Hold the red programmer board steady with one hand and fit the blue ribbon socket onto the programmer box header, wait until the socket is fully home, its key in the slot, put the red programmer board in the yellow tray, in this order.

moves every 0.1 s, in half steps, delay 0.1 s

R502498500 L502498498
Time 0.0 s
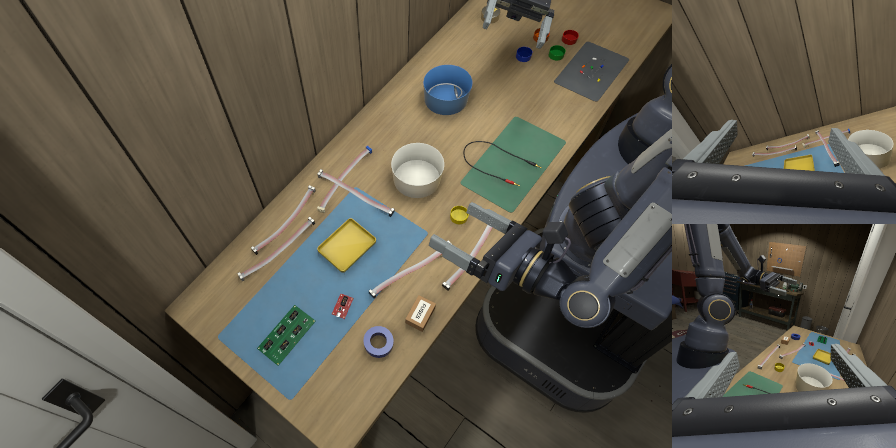C559 R573712483468507405408474529110e654666516 L527700366423507564561538569110e615645368

B500503500
L502500500 B500510500
R500500496 B500520500
B500530500
B499539500
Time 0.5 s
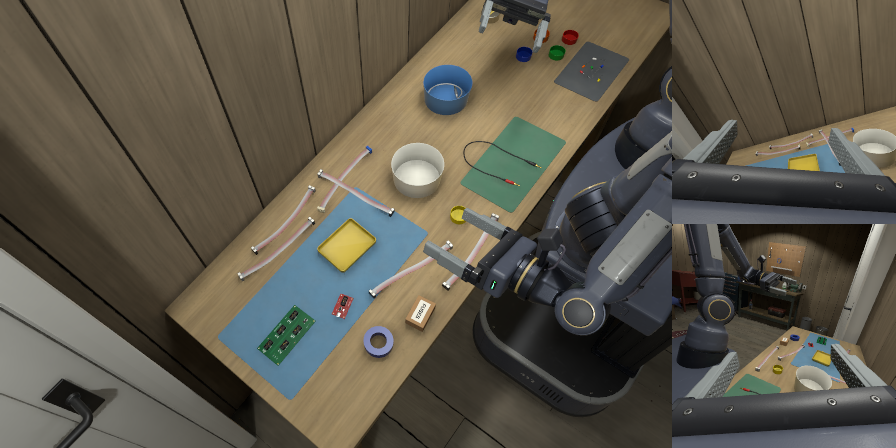C559 R568712477468507405408474529110e648666509 L522700360423507564561538569110e610645362

B499547500
B499553501
B499560501
B499564500
B499566500
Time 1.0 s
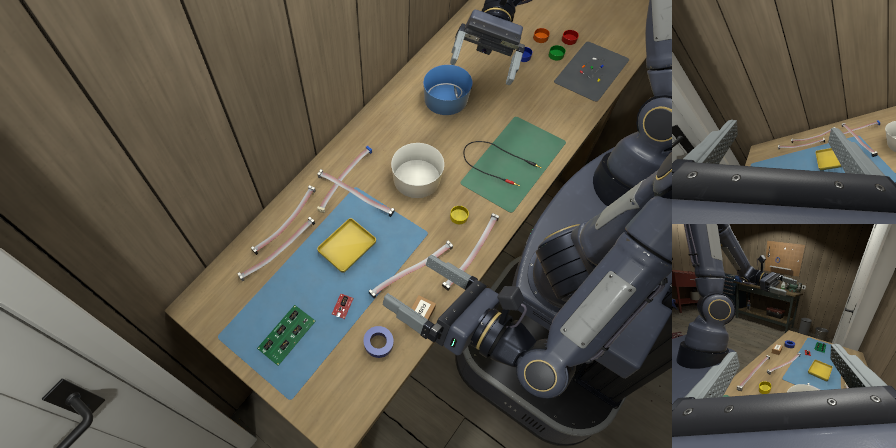C559 R549712453468507405408474529110e630666486 L504701336423507564561538569110e591645338

B499568500
B500568501
B500563501
B499560500
B499556500
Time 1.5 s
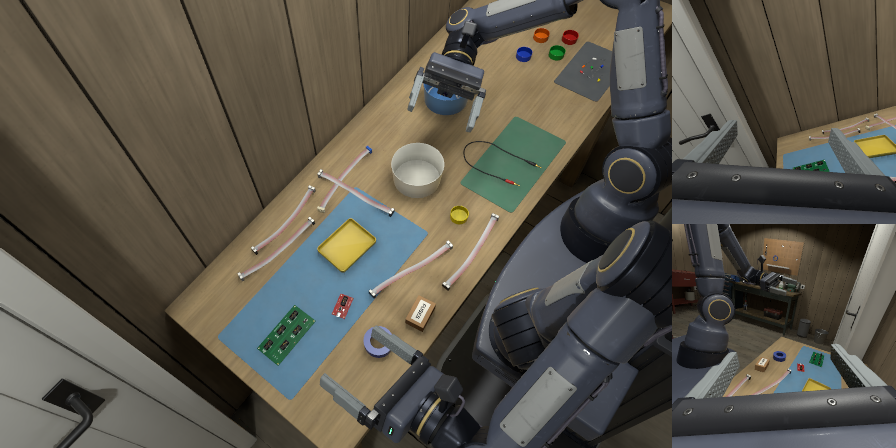C559 R528712427468507405408474529110e611666463 L483701310423507564561538569110e573645315

B499549500
B499541500
B500533500
B500522501
B500513500
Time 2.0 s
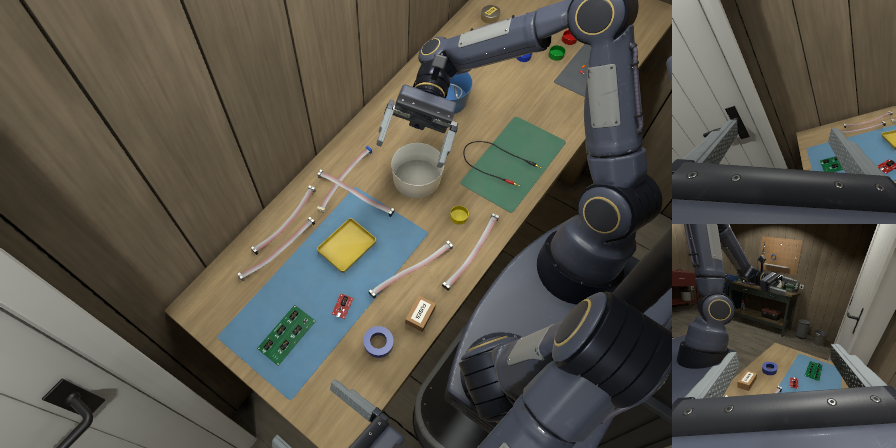C559 R512712408469507405408474529110e594666441 L468701291423507564561538570110e556645294

hold
hold
hold
hold
R500502506502508498460 L501506514500506498460
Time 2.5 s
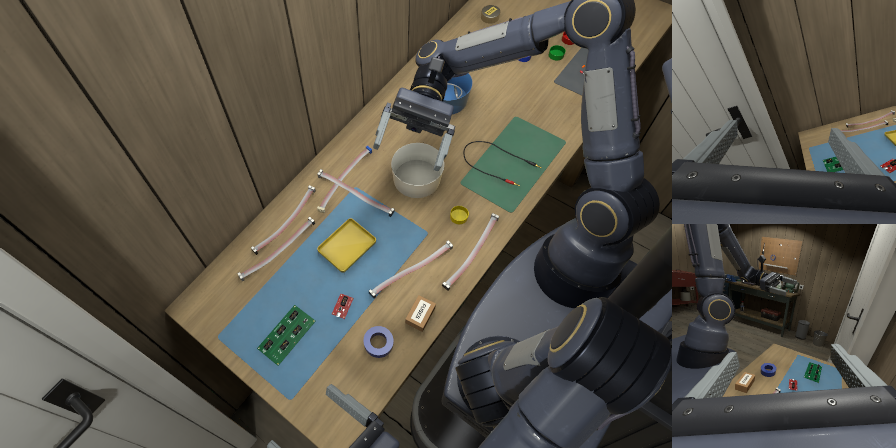C559 R512712408468507405408474529110e593666441 L467700290423507564561538569110e555645293

R499506516504518496460 L501514534500512494460
R498510526507528493460 L502522552499518490460
R496514530507532491500 L503526560497522490460
R495514533507534491460 L501528566497524490460
R494512531507534491460 L501528564497522488463
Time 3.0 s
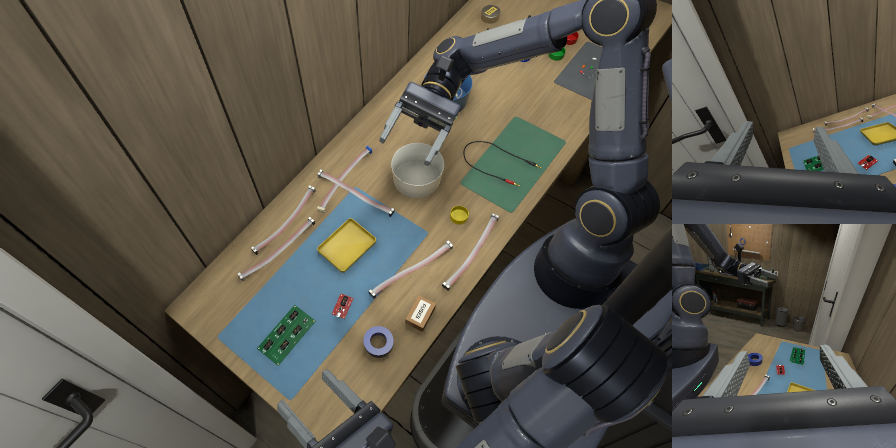C559 R511715414449514415415478548078e599662438 L467706303434513574573534559066e553645291

R494512531507534489466 L503526566495522488500
R495512533507534489500 L505528566495524488500
R495514533507534489500 L506528568495524488500
R494514531505534488500 L505528566495524490500
R494514529505534488500 L509528565493524491500
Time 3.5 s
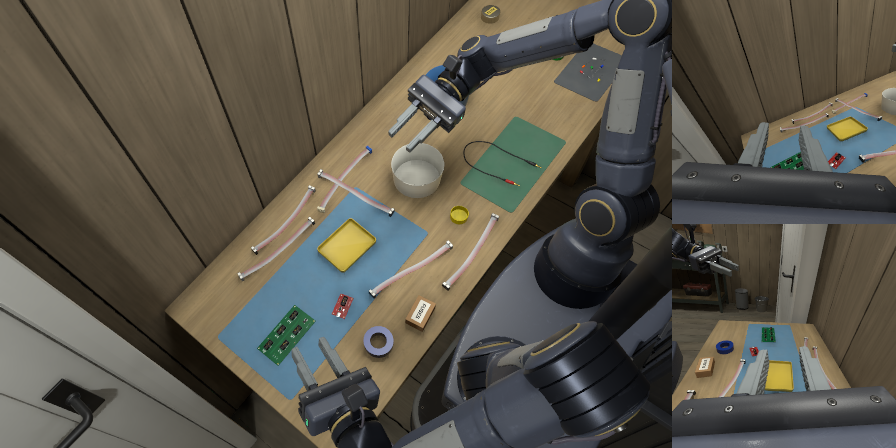C559 R509719424425526439434482573037e607656430 L468715323456524587589527537036e546645287

R494514529505534488500 L509528567493522491500
R494516529505534488500 L511528567493522491500
R494516529503532486500 L513528565493522491500
R494516529503534484500 L513528567491522491500
R494516529503534486500 L515526567491522491500
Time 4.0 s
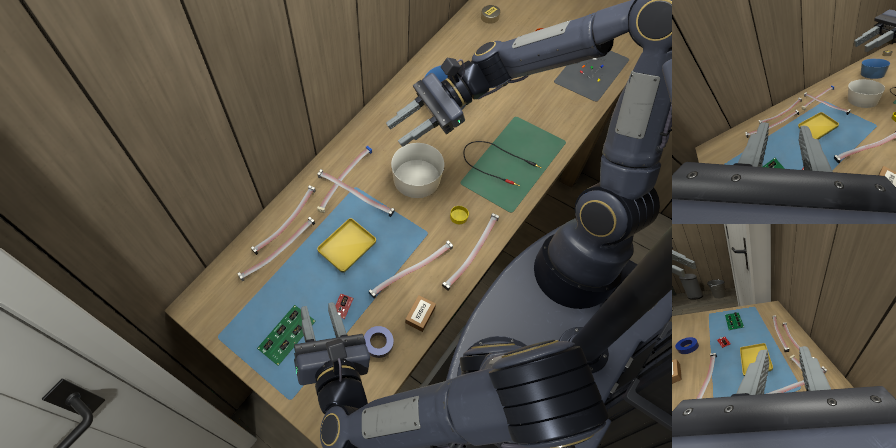C559 R507723432414538466459487590037e612652423 L471723342478533592597520515036e536646284

R494518529503534486500 L520528569491524493500
R494520527501532484500 L521528566491524493500
R494520525499532484500 L521526564491522493500
R494520527499532484500 L525526564490522495500
R494520525499532482500 L527526562490520495500
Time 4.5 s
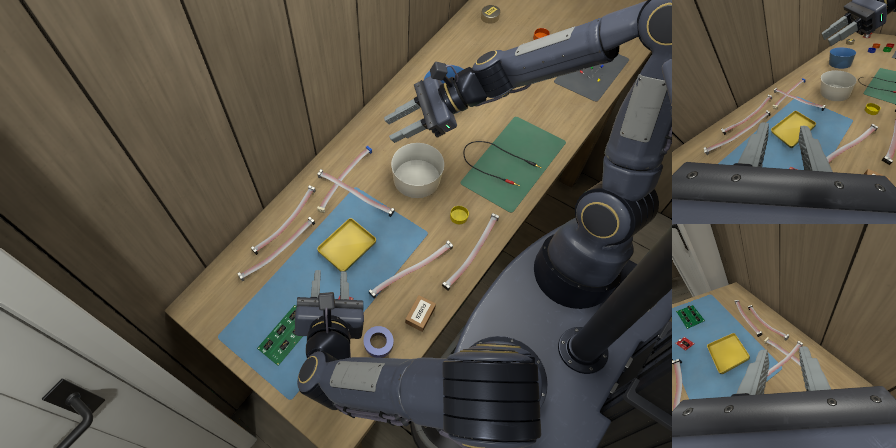C559 R505729439414550491484491598037e612651420 L476730359500541591599514494036e525648284

R496522522499532482500 L529526562490520495500
R496522522497530482500 L529526562490522495500
R496522522495530482500 L529528562490522497500
R493520519495530484500 L529528556490520497500
R495520516495530486500 L528528552490518499500
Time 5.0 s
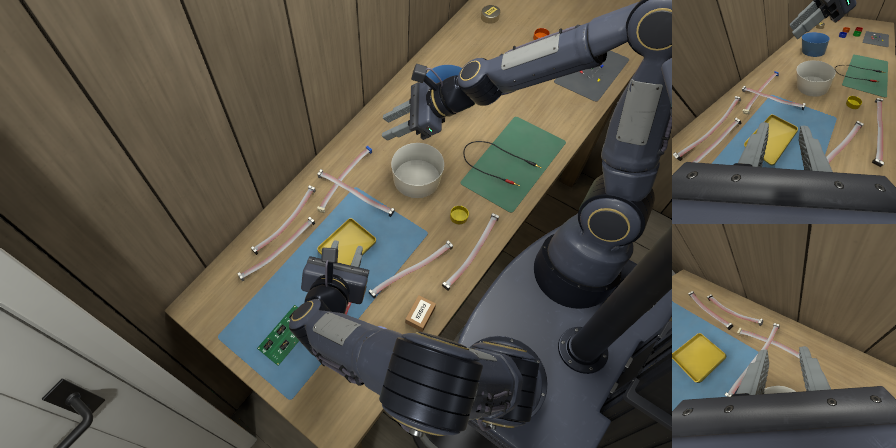C559 R503736446425565514514495599037e604649416 L484739378522551583596507471036e508652290

R495524516493530485500 L528530552490518499500
R495526518493530485500 L530532552490520499500
R495524518493532485500 L530536554490520499500
R495524518491532483500 L531538556490520499500
R495524516491532483500 L530538554490518501500
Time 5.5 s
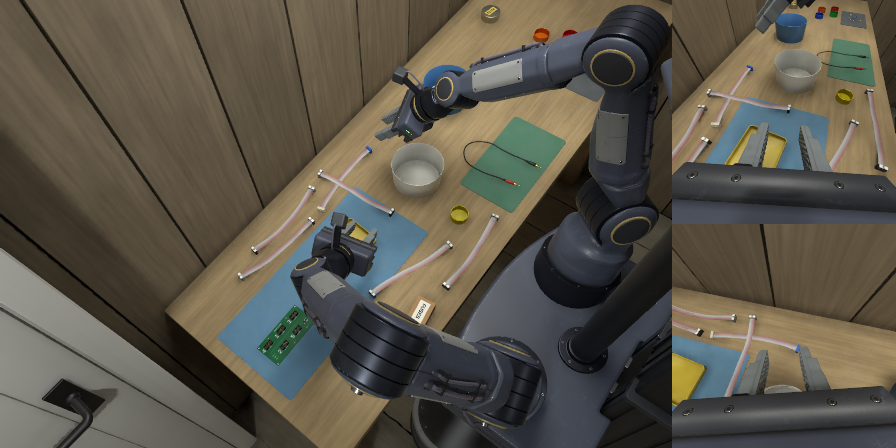C559 R501742451440575527539498592037e587647402 L491748392536557574589502455036e497656300

R495526514489532485500 L532540552490516501500
R497526514489530487500 L530538544494510500500
R497528514489530487500 L527534538e471528534
R497528510489528487500 L520526528
R497528508491522491500 L514518519
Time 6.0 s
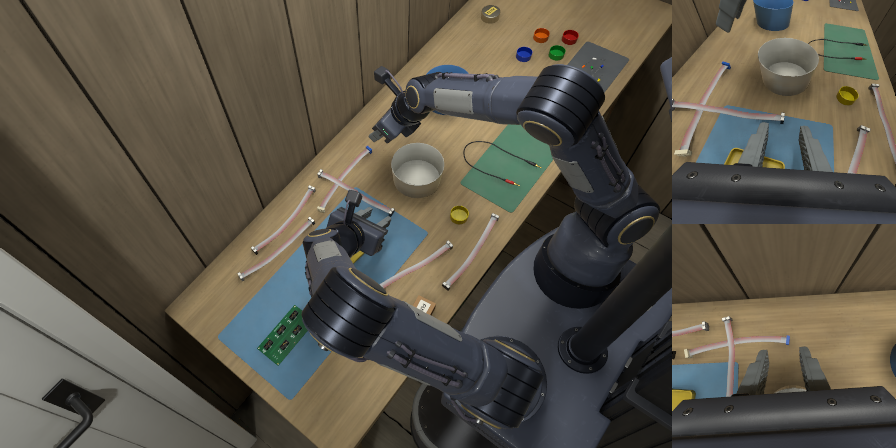C559 R500750455460586533563500577037e564654384 L499758404543561566584500446036e488663314

R497530508494514495500 L509510511
R497534508
R496522504
R500508502 L504498500
hold
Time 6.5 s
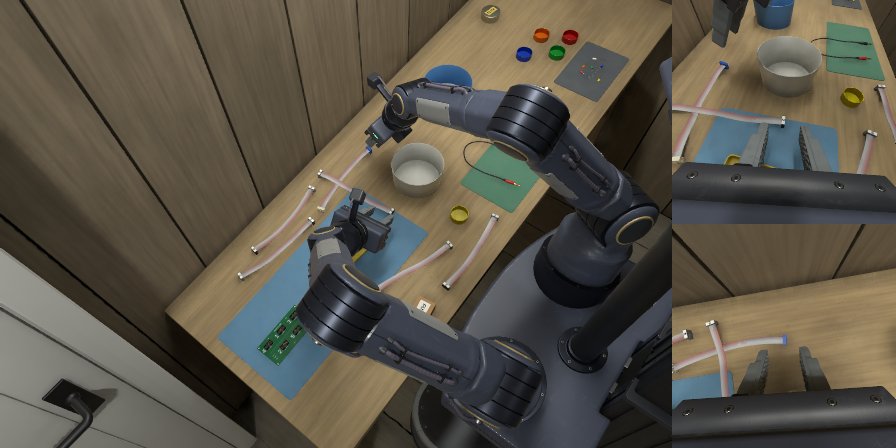C559 R498757457467588533570500571037e554661383 L500760407543561566584500446036e486666317

hold
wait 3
R504498498
hold
hold
R495514508500504500483 L509508509500502500483
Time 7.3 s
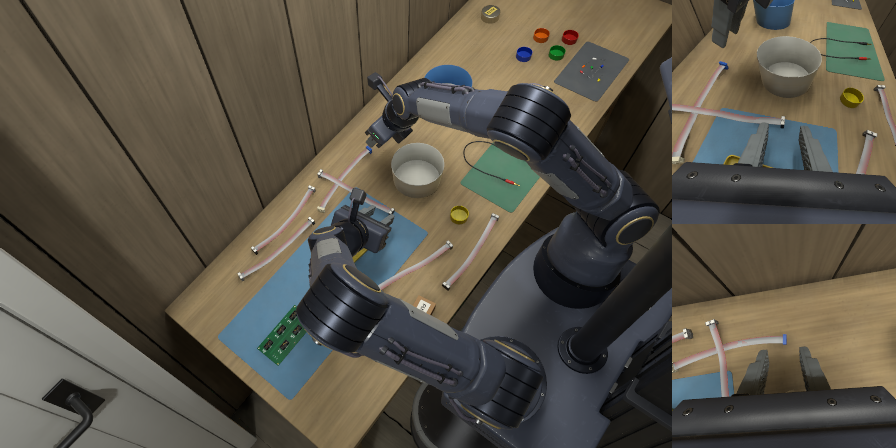C559 R498757456467588533570500572037e554661383 L500760407543561566584500446036e486666317

R487530515500508500500 L516518521
R482542520500510500500e452542502 L521528530500504500500
R480544522502510500500e452546502 L521530532
R484540519502508500500e463538511 L518528529500502500500
R489532513e477526516 L518522523
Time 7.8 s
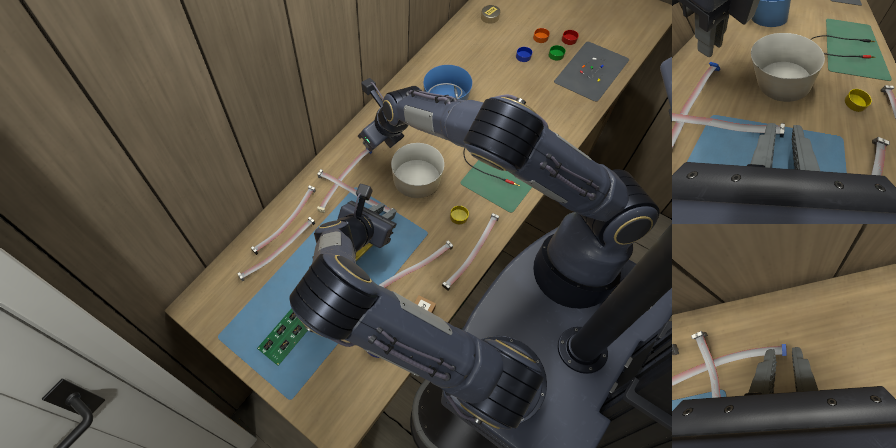C559 R494767461470588536575499566020e543671385 L504767413545561565583499444019e481672325

R495522506500500502500e487516513 L513514515
R496516504 L509510507
L504504502
hold
L502498500
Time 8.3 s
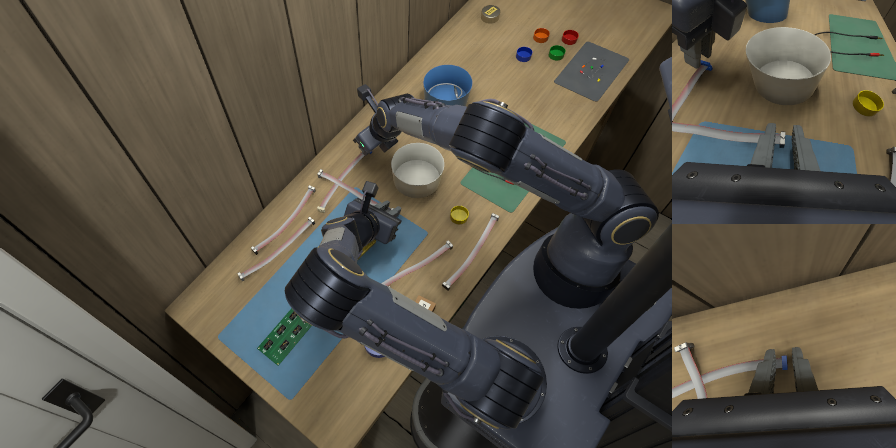C559 R492771463469588536576500566020e542673387 L506770416545561565583500444019e480674327

hold
R502500500
R502502500 L502502500500502502500
R502506498500502500500 L502506502
hold
R502500500
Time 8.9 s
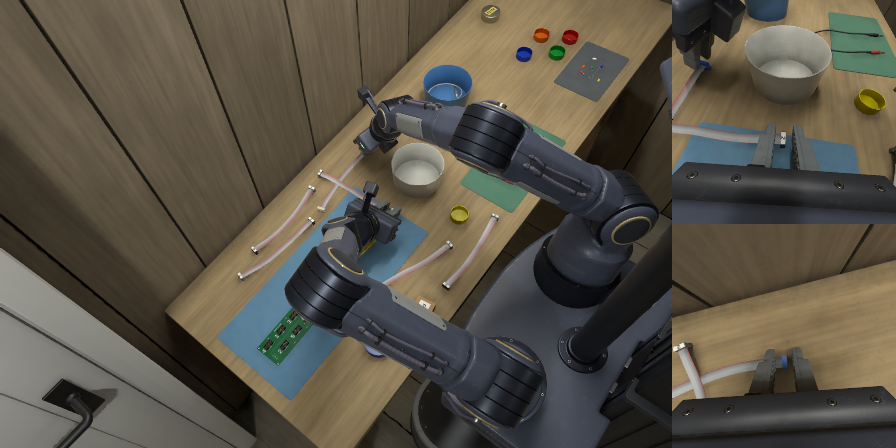C559 R492772463470588536576500565020e541674387 L506771417545562565582500443019e480675328

hold
R502498500500500500481 L502498498500500500481
hold
hold
hold
hold
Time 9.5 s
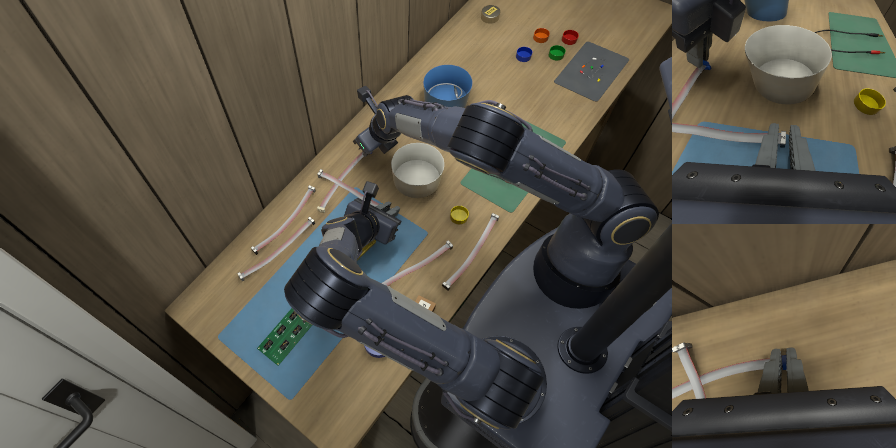C559 R492772463470588536576500565006e541674387 L506771417545562565582500443006e480675328

hold
L500490502
L498474502
L494454504
L489436509
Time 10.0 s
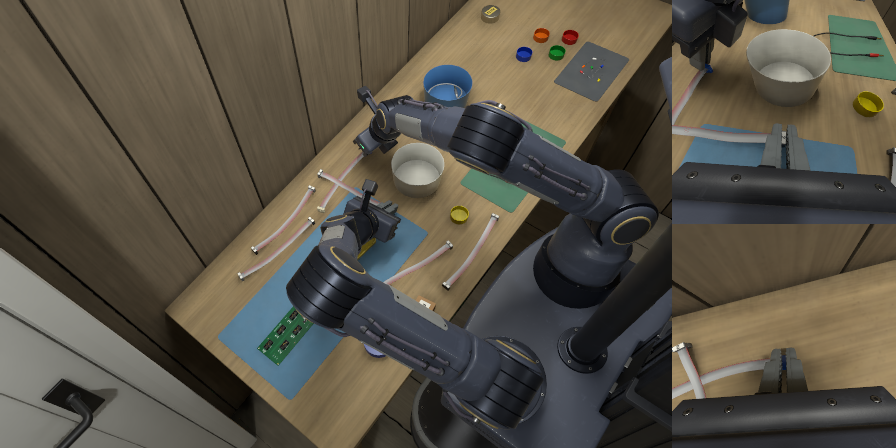C559 R492772463470588536576500565006e541674387 L506768417545562565582500443005e481673327

L483426515
L479428518
L472430522
L466434527
L466444527
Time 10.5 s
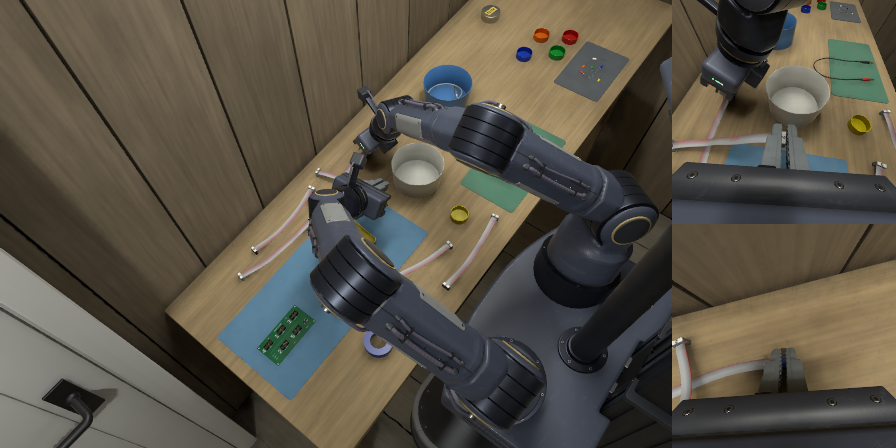C559 R492772463470588536576500565006e541674387 L500750421545562565582500443005e491663325

L472458522
L481474514
L493488507
hold
hold
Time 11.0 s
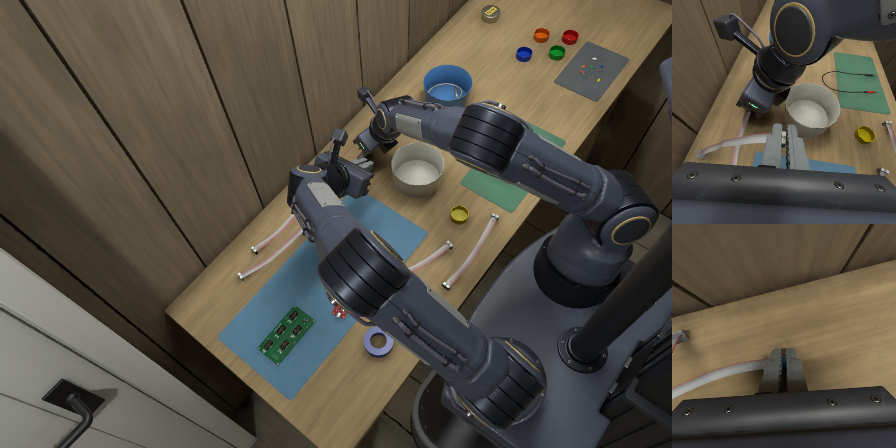C559 R492772463470588536576500565006e541674387 L493740426545562565582500443005e493662327

R508476505
R517452513
R534434525
R547426536
R547420536
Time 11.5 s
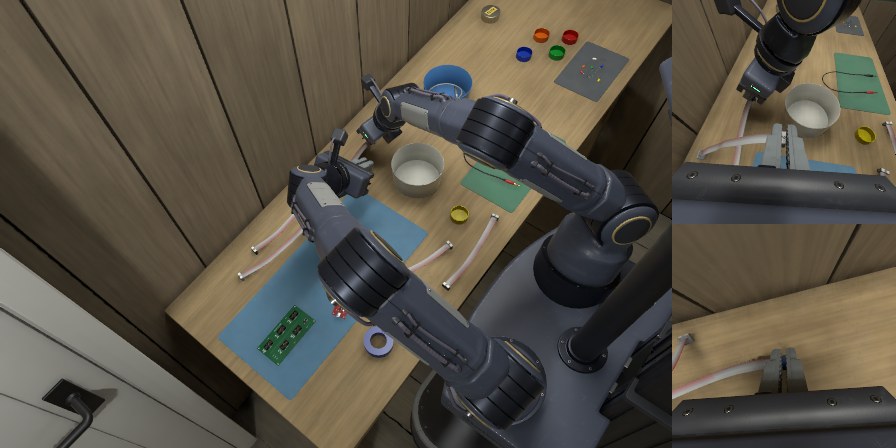C559 R497762467470588536576500565006e547667387 L493740426545562565582500443005e493662327

R545412532
R532408517500496500500
R520402504500494500500 L504502498
R514398499500492500500 L515516489
R514400497500490500500 L528532478
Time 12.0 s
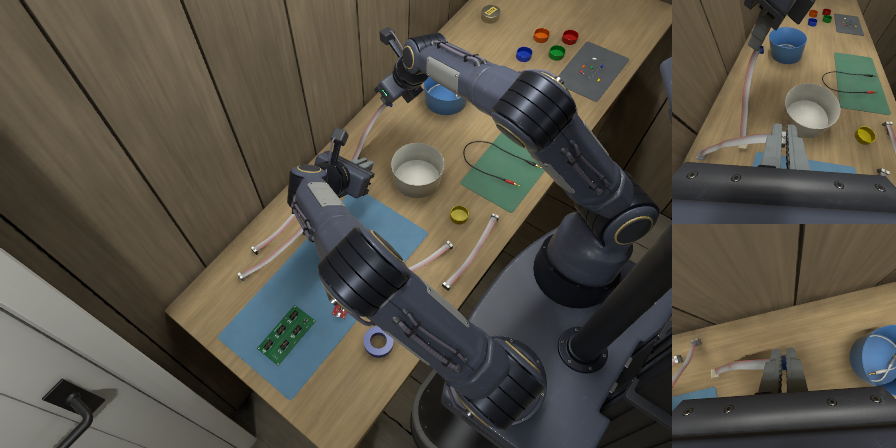C559 R506736472468588535574500567006e559657386 L494741426545562565582500443005e493662327

R513412491500482500500 L538552471
R513428485500474500500 L541568467
R518440474500468500500 L542578471
R527448462500468500500 L534582475498498500500
R532462451498468500500 L523572482
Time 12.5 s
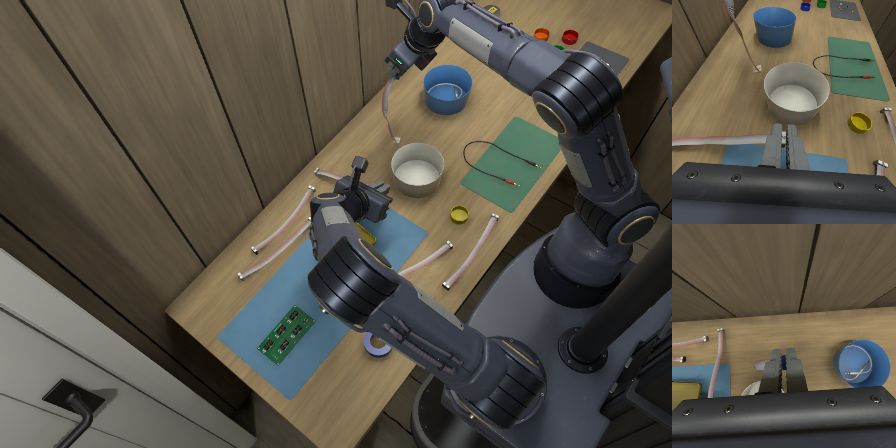C559 R510716468461588527557500582006e575649386 L504758419545562565582500443005e486668326

R536474445498468500500 L513558489
R537486443500468500500 L507538493
R537492441500470500500 L504524496500500500540
R533498437500470498500 L504512498500500500540
R527500434500468498500 L502504500500500500540
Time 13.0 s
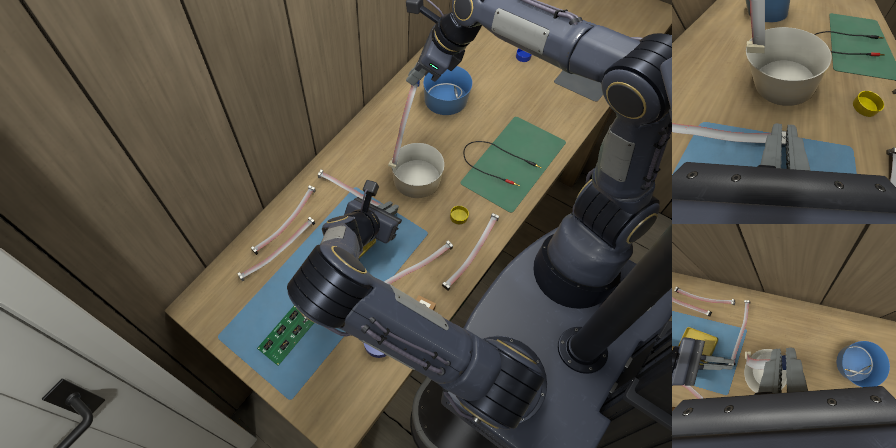C559 R519711454455588516533500594006e592644384 L506770416544562565583500444005e480674328

R520500430500468500500 L500500500500500500533
R514500431498470500500
R508500429498470500500 L502498498
R504502427500468500500 L500494496
R500502428500468500500 L493476489
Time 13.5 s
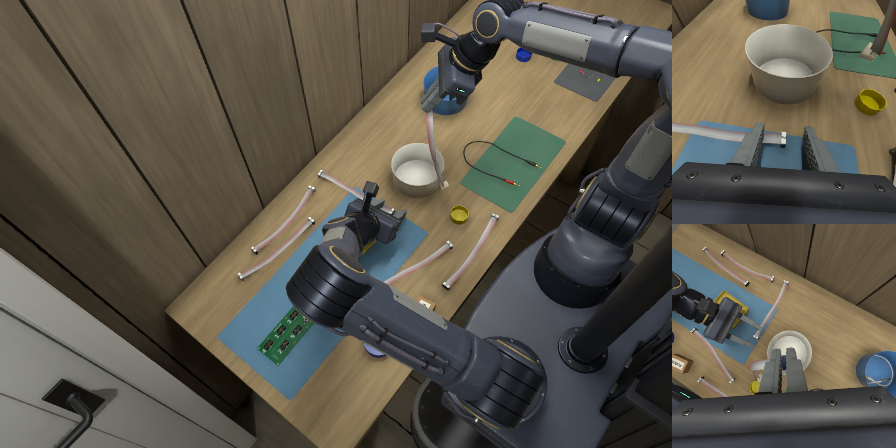C559 R523711434453588500501500600006e611643384 L506771416545562565583499444046e480674328

R496500428500470500500 L486456475
R492500428500470500500 L476444454
R490500429500468500500 L467442434
R488500429500468500500 L459458419500496500500
R486502429498468500500 L457480411500494500500
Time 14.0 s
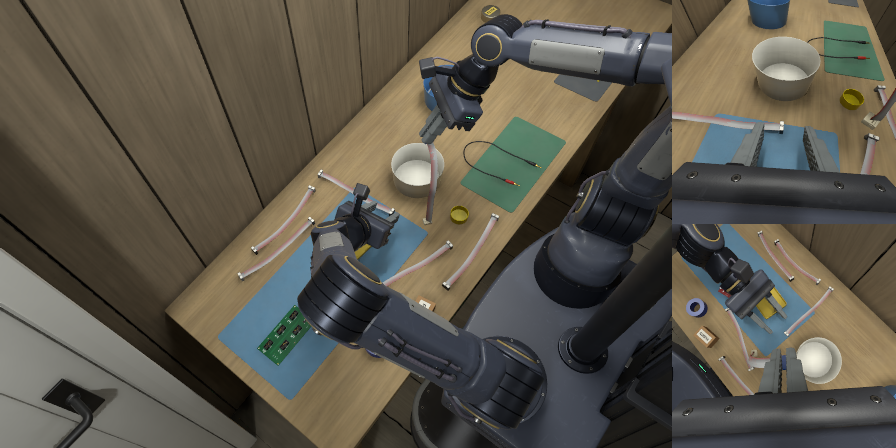C559 R521712416454588488474500597006e614643385 L501760407544562565583500444046e487665318

R484502431498468500500 L454492409500492500500
R483500433500470500500 L456494409498492500500
R480500431500470500500 L456494407498492502500
R480502431500468500500 L456496407500492502500
R479502434500468500500 L454498407500492500500
